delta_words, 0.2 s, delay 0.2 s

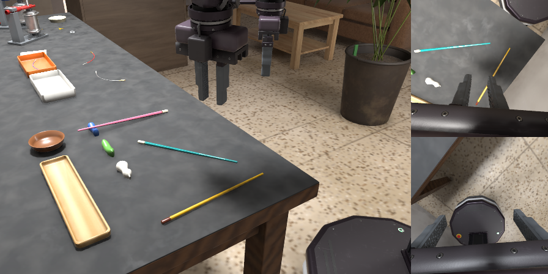R 151 321 909, 0 100 0, 14 0 99, 110. L 11 271 603, 3 100 4, 85 0 -52, 26. Camera 437, 0 51 86, 100 1 0

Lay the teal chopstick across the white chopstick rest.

R right 0 tipaway 0 L left 40 up 13 away 36 tipaway 2 ccw 39
